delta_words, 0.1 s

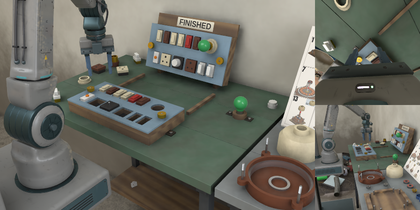R -220 470 1158, 0 100 -1, 98 0 18, 59. Camera 565, -2 47 88, 100 4 0

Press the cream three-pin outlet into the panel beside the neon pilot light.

R right 13 down 2 away 45 cw 24
